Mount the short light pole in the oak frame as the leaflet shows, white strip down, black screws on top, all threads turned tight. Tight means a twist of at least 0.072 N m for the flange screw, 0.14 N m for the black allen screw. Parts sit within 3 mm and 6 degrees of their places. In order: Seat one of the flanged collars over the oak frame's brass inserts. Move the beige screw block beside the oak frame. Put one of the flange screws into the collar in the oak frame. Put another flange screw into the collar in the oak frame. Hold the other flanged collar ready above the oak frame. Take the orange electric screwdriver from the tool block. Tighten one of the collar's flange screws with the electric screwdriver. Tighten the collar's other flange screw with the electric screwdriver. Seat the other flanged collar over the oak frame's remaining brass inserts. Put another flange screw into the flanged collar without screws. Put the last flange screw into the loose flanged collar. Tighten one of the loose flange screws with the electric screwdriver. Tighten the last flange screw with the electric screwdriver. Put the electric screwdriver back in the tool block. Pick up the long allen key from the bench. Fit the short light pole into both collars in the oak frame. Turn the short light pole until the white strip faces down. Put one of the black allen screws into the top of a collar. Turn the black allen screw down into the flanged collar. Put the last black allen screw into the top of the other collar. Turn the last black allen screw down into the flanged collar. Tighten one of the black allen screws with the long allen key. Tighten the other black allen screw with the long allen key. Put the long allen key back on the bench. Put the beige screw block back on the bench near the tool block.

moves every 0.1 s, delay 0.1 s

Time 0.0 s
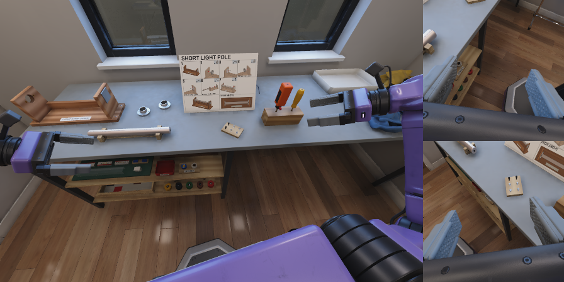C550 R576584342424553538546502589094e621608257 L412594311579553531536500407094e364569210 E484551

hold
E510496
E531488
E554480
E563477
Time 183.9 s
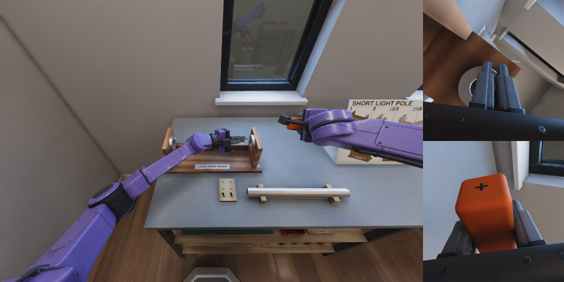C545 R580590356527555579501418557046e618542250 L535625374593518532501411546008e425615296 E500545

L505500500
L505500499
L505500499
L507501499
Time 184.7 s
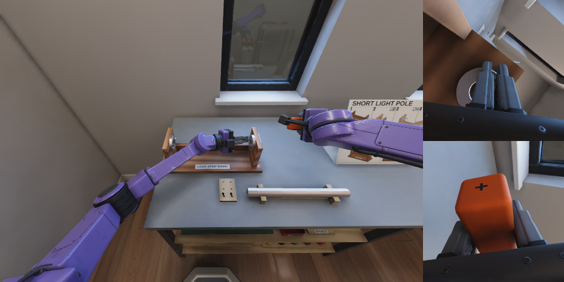C545 R580590356527555579501418557046e618542250 L539625374593517533500411546008e428615297 E500545

L506499500
L506499500
L500500500
hold
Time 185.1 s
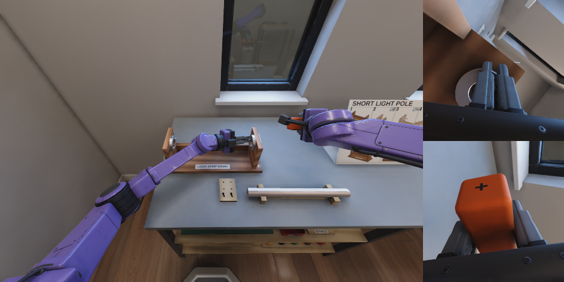C545 R580590356527555579501418557046e618542250 L541625374593517533500411546008e430615297 E500545

hold
L500499499
hold
hold
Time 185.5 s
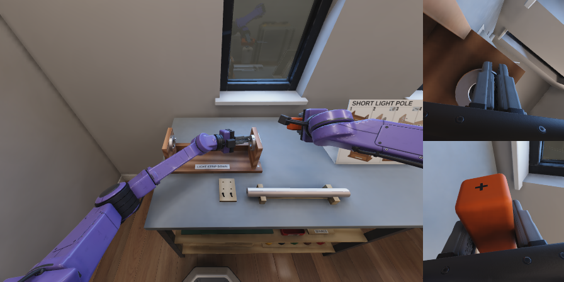C545 R580590356527555579501418557046e618542250 L540625374593517533500411546008e429615297 E500545

L499499500
L497499500
L492498500
L487497499
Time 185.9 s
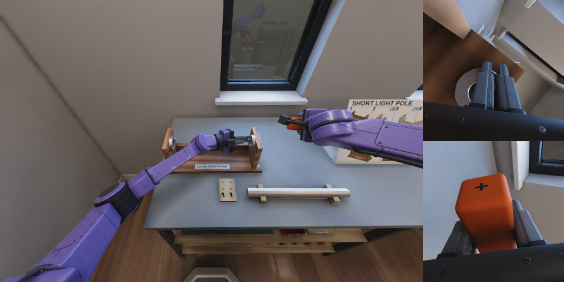C545 R580590356527555579501418557046e618542250 L539625374593517533500411546008e429615297 E500545

L484492498503502502500
L484485497508504504500
L492474495517507507500
L502466492524511510500
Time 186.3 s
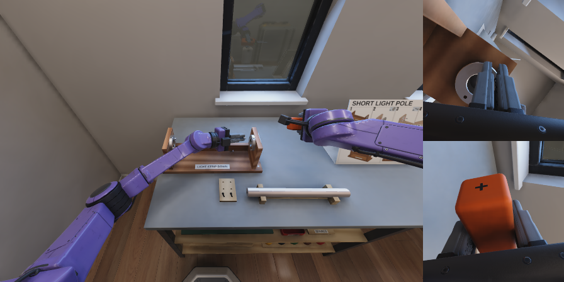C545 R580590356527555579501418557046e618542250 L534622373593518531504408540008e424614297 E500545

L512462489530514512500
L518462487534515513500
L521466487536516513500
L521470486537516513500
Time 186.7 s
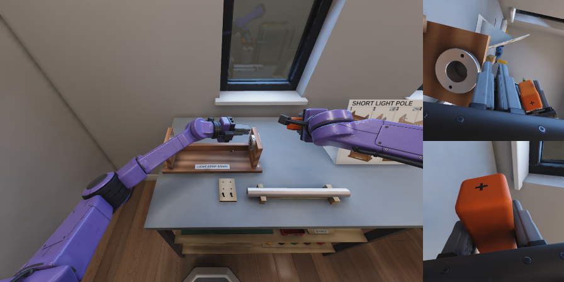C545 R580590356527555579501418557046e618542250 L538608369595522523523403499008e424606300 E500545

L520477486537517512500
L519482486536517512500
L518489486536518511500
L518494485536518510500
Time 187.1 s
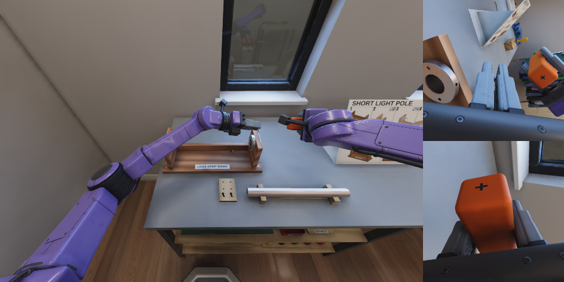C545 R580590356527555579501418557046e618542250 L546599364595528513531420449008e430599303 E500545

L517502485537519509500
L516507485537519509500
L515512485536519509500
L514515486535519508500
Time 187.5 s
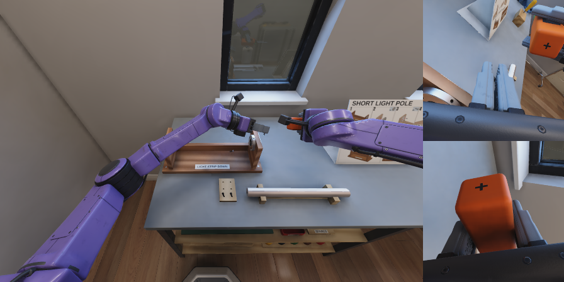C545 R580590356527555579501418557046e618542250 L552601359594535505521457412008e436596304 E500545

L511518487531518507500
L507519489525515506500
L501518493516510504500
L497516496509505502500
